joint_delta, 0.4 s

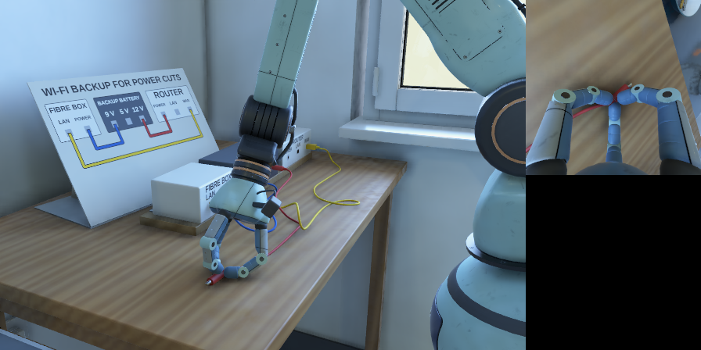R joints 0 22 131 71 32 -90, 342 126 784, 6 50 -86, 91 33 25, 8, tips 0 -10 132, 13 8 130, -9 7 133. Torso joints 185. Base. Camera 3 685 1144, 41 -86 -29, -90 -43 0

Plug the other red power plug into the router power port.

R531459511472531543492t500503498i497498500m505495496 B500500500
